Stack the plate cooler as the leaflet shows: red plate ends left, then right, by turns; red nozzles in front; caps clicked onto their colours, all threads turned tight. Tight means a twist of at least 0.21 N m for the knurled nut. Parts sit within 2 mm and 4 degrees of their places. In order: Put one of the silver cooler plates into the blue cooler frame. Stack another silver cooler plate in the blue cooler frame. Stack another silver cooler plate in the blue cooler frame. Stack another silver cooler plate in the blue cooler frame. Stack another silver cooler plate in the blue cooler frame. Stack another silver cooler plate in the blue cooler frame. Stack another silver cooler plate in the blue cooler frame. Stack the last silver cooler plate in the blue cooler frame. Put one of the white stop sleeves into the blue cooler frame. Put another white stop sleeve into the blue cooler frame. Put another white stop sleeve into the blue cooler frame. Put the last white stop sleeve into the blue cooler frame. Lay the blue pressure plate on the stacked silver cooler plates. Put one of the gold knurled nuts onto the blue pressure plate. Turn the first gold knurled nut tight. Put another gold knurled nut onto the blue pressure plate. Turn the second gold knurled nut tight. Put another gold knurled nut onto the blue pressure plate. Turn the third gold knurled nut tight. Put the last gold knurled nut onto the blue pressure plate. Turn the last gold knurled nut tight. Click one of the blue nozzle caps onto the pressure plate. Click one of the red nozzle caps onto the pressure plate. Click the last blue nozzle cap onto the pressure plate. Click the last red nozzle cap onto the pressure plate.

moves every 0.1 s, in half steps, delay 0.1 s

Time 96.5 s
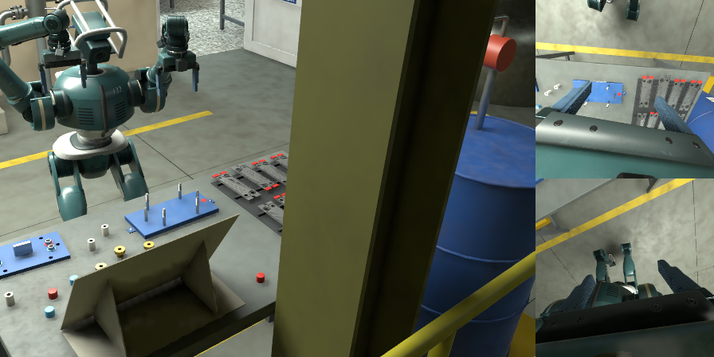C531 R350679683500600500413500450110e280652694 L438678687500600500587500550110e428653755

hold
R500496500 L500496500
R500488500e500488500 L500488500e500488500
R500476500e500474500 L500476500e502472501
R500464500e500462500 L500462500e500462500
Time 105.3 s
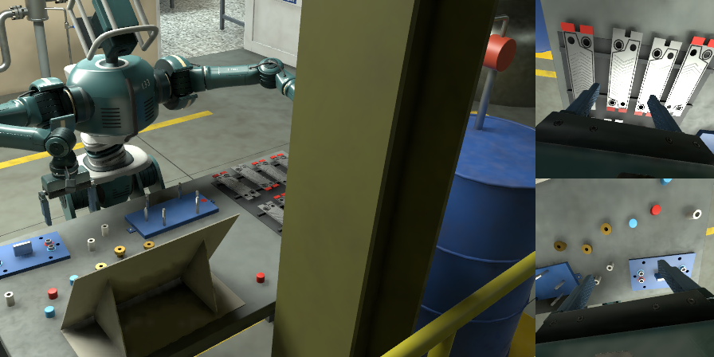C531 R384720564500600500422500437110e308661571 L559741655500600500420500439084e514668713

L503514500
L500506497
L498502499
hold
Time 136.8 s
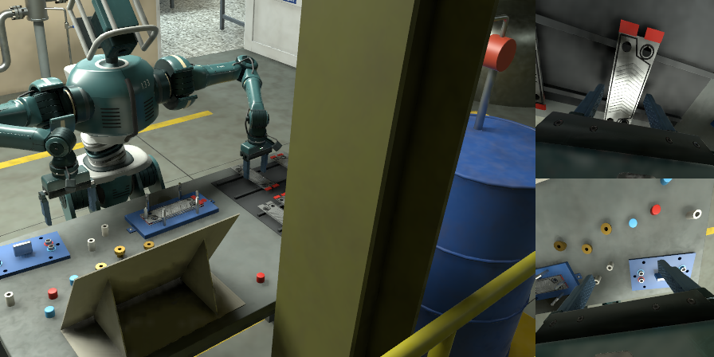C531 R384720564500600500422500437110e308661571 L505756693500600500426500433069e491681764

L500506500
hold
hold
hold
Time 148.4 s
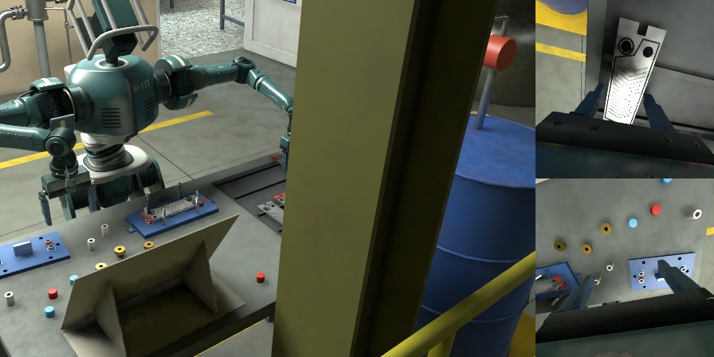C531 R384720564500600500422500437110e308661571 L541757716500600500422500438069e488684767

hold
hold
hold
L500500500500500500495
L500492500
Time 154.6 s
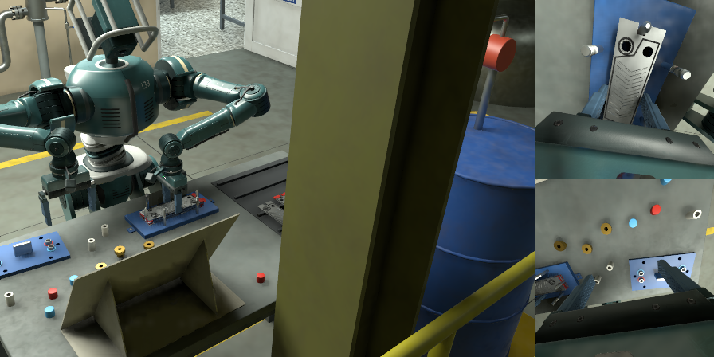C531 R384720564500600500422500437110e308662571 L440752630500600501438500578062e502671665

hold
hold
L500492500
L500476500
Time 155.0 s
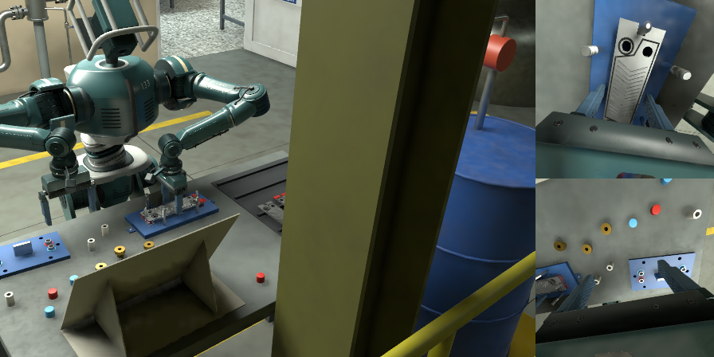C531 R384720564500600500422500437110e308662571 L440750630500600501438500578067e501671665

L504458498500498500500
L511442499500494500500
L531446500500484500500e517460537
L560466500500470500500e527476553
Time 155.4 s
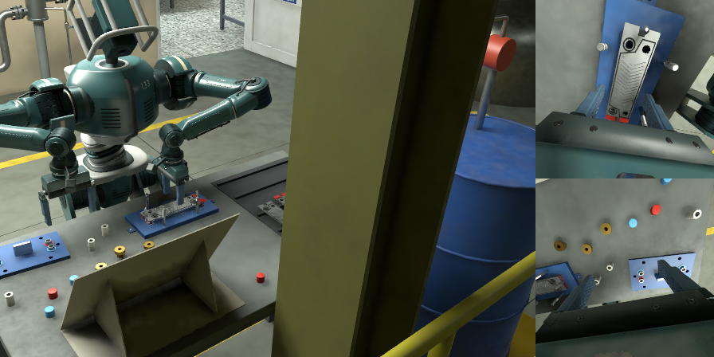C531 R384720564500600500422500437110e308662571 L445740630500600500431500572067e503664669

L591486499500454500500e536494573
L617496500500440500500e537500587
L629498500500434500517
L635498499500432497500
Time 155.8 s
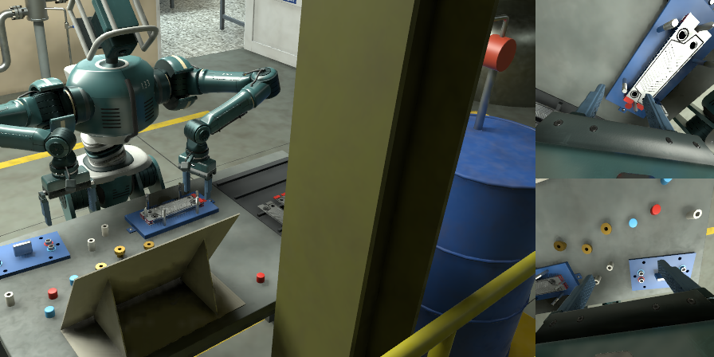C531 R384720564500600500422500437110e308661571 L471738630500600500406500534075e511664688

L636498498500430497500
L633498498501430498500
L635498499501432498500
L638498499500432497500e503500528
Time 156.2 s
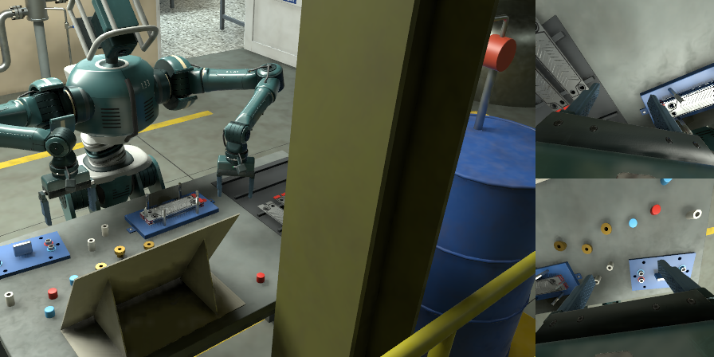C531 R384720564500600500422500437110e308661571 L501738629500600500402500482084e514666700

L631498498500434497500
L621498498500438497500
L599502498498450499500
L571510499498464499500
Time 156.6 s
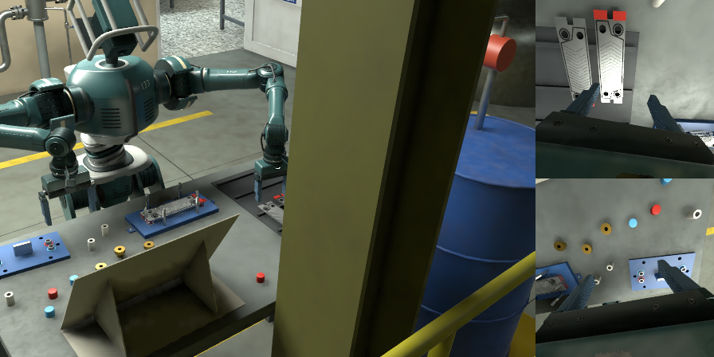C531 R384720564500600500422500437110e308662571 L523738629500600500416500445084e514667702

L541516497501478498500
L515522497
L501520498
L500512500
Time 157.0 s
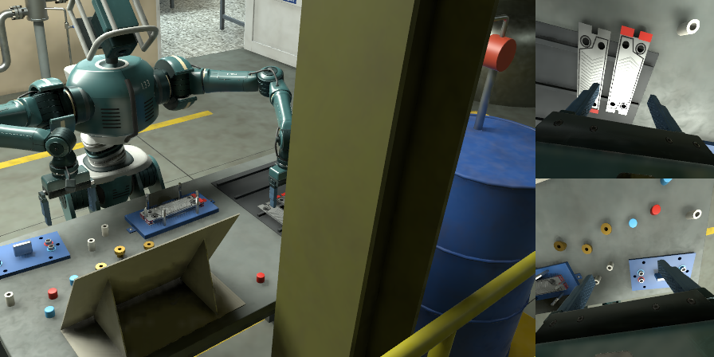C531 R384720564500600500422500437110e308662571 L529742629500600501422501437084e514669700

hold
hold
hold
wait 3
L501510498500500500482
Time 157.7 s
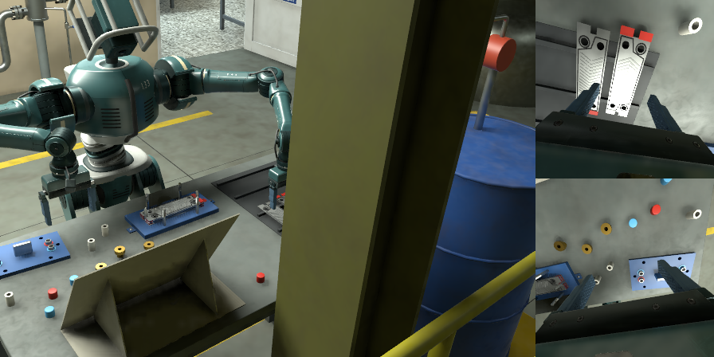C531 R384720564500600500422500437110e308662571 L529742629500600501422501437084e514669700

L501522498
L500536500
L503544500497500500500
L503542500
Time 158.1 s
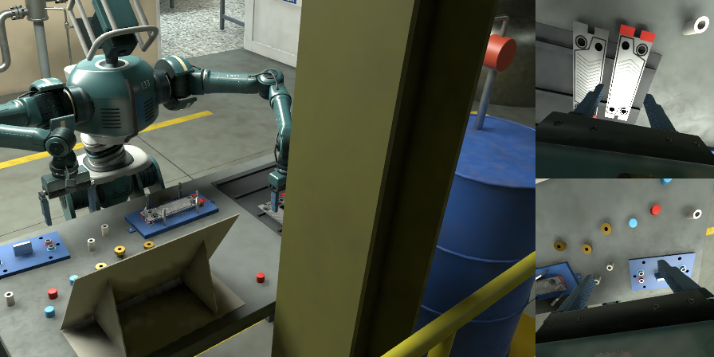C531 R384720564500600500422500437110e308662571 L529749629500600500422500437066e514672699

L500534500
L498528499
L500522500
L500516500
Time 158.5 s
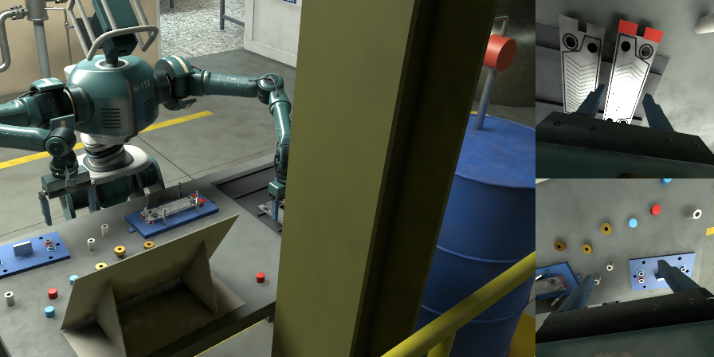C531 R384720564500600500422500437110e308662571 L529756629500600500422500437066e514675698

hold
hold
hold
hold
L500500500500500500487
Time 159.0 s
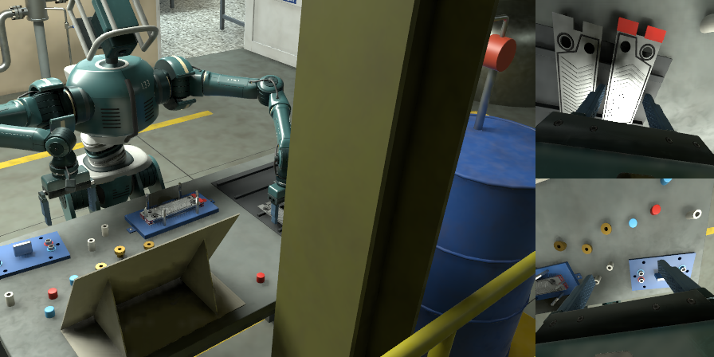C531 R384720564500600500422500437110e308662571 L529757628500600500422500437066e514676698

hold
hold
hold
L500492500
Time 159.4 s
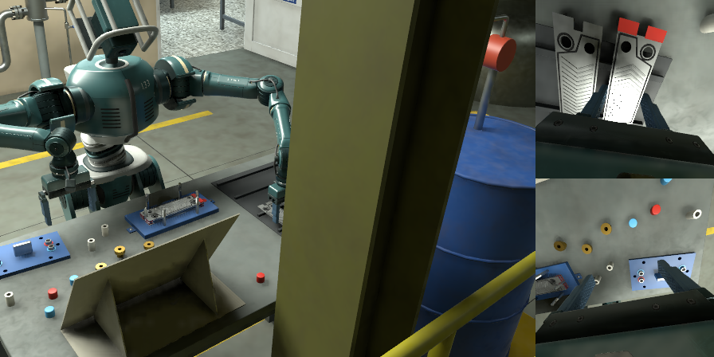C531 R384720564500600500422500437110e308662571 L529757628500600500422500437057e514676698

L500478500500500500495
L497456500500502500500e501476506
L489438501500506500500e500466513
L469440500500516500500
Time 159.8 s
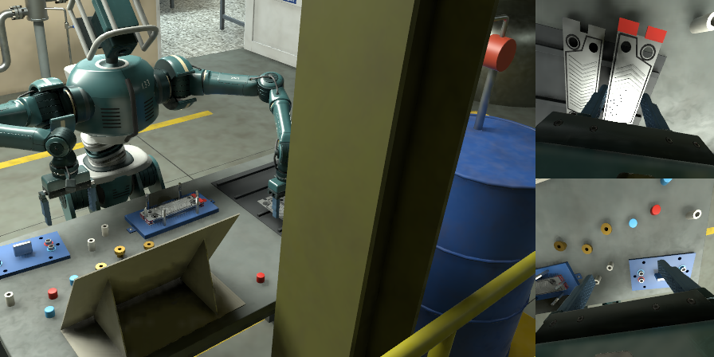C531 R384720564500600500422500437110e308661571 L527746629501600499420500440057e514671700

L440460500502530501500
L412478500502544501500
L385486502500558500500
L372486502500564500500
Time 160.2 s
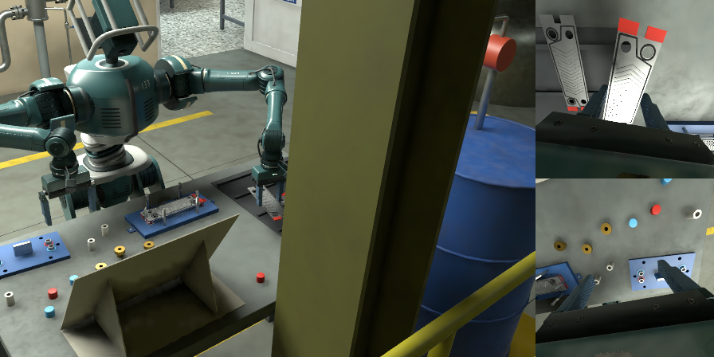C531 R384720564500600500422500437110e308661571 L509742629501600500405501468057e514668702

L367488502500566503500
L365488501500568503500e493486464
L365488501502570501500e491480451
L364488502502570501500e485482436
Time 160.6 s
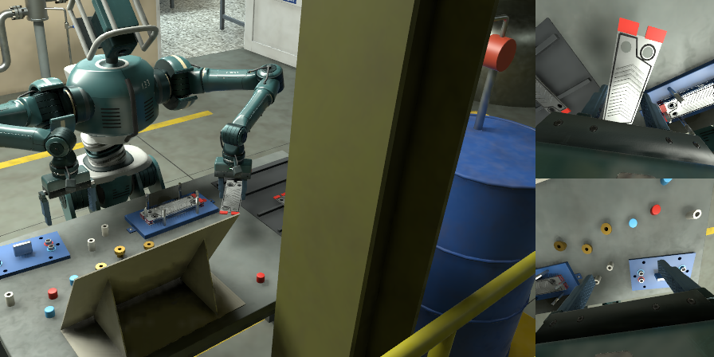C531 R384720564500600500422500437110e308661571 L476739629501600500403501526057e513664694

L362488501502570501500
L371488500500566500500
L376490500500562503500
L393494501500552503500
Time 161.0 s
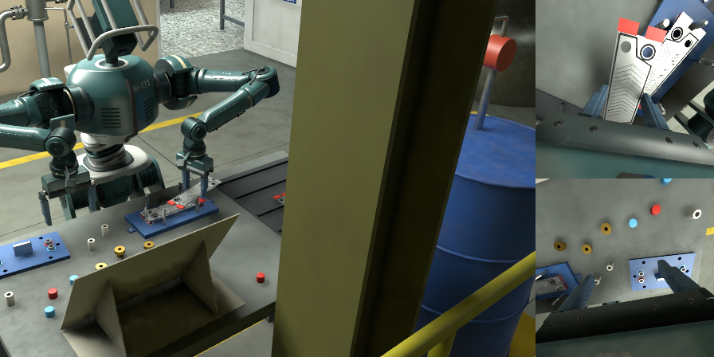C531 R384720564500600500422500437110e308661571 L448736630500600500427500568057e507662676

L423500502500538500500
L455508502500522500500
L482516500500510503500
L496516499
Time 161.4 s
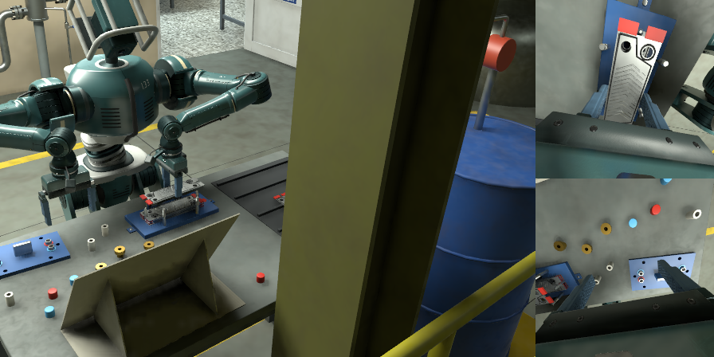C531 R384720564500600500422500437110e308661571 L440738630500600500438500578057e502663667

L500510500
L500504500
hold
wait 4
L500504500e495494496
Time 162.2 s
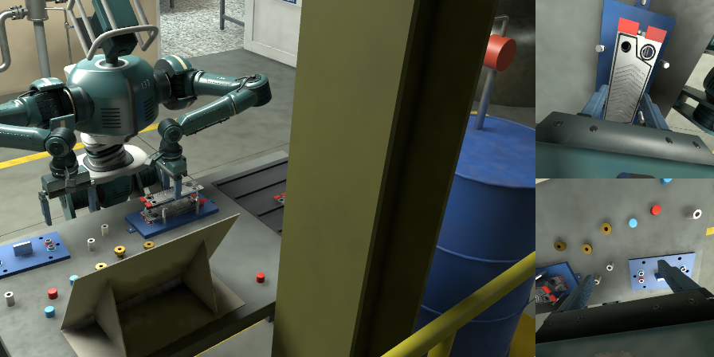C531 R384720564500600500422500437110e308661571 L440740630500600500438500578057e502664667

L498510499
L498514499498498499500
L500518500
L500518500
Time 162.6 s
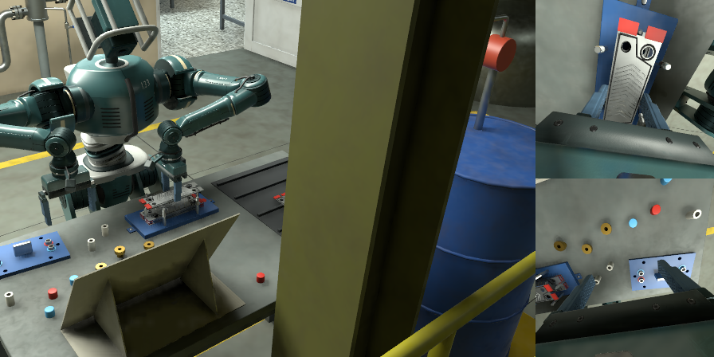C531 R384720564500600500422500437110e308661571 L440743630500600500437500578057e502665666

L500518500
L500522500
L500528500
L500528500
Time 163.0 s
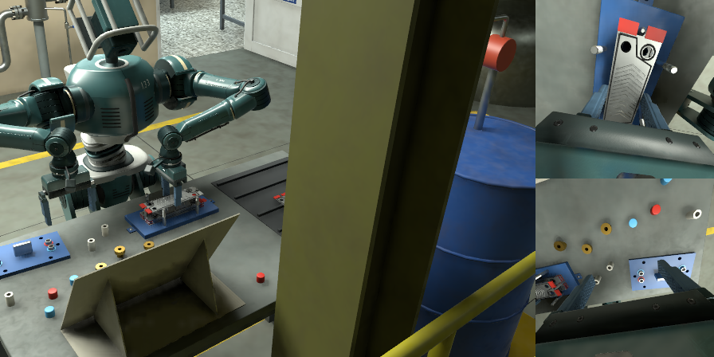C531 R384720564500600500422500437110e308661571 L440747630500600500437500578057e501668665

L500522500
L500512500
L500504500
hold
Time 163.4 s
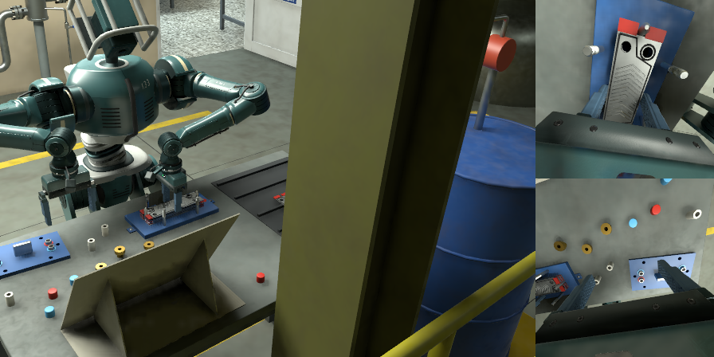C531 R384720564500600500422500437110e308661571 L440751630500600499437501578057e501670665

hold
L500500500501500498510
hold
L500500500500500500500
hold
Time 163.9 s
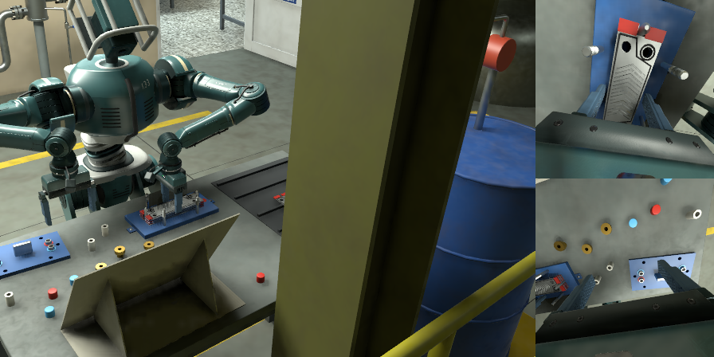C531 R384720564500600500422500437110e308661571 L440751630501600500437500578067e501670664

L500492500
L500478500
L503456500
L507434501500496500500
